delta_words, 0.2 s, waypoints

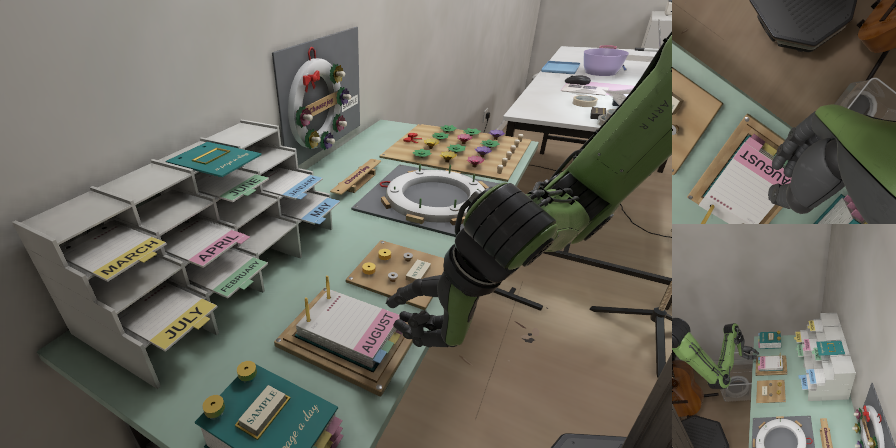R 69 426 442, -75 49 45, 43 87 -23, 16, tips 15 31 124, 24 62 125, 6 63 125, -10 40 66. Base. Camera 518, -3 53 85, 100 5 0

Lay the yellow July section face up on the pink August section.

R left 59 up 19 near 6 tipaway 2 ccw 5 tipleft 3 open 1t500500500i500501500m500500500r500500499 B500500500
